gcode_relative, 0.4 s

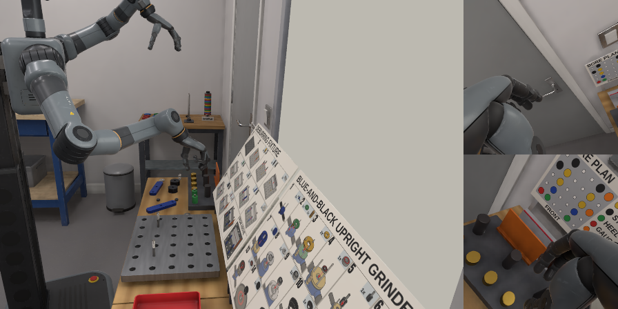R 550 -251 949, -1 -1 -100, 100 -5 -1, 35, tips 17 21 124, 26 73 124, 6 73 124, -13 40 67. L 512 33 1384, 0 0 -100, -100 0 0, 96, tips 17 13 122, 29 -106 123, 6 -107 125, -18 -107 121. Base. Camera 159 -1385 1412, 41 85 -32, 91 -42 4

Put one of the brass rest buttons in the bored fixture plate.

T1 G91 G1 X1.1 Y2.0 Z-9.6 A0.0 B0.0 C0.0 S35.6
